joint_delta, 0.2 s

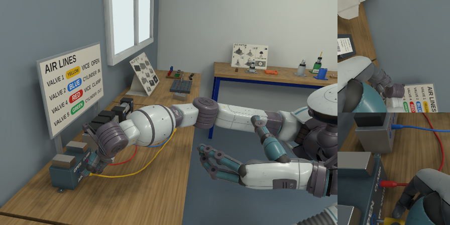R joints 137 10 -94 51 -111 93 -14, 1058 -74 47, 61 16 -77, -32 -85 -43, 0, tips 23 44 133, 27 70 136, 9 56 77. L joints 87 54 1 131 -103 69 -45, 640 219 393, 34 -93 16, -87 -24 43, 119, tips 21 14 152, 30 -130 154, 6 -130 154. Torso joints 226. Base. Camera 829 668 657, -9 -91 -41, -100 8 5

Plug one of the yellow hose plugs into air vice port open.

R501496498493497501501501t502509496i502491495m500500499 B500500500
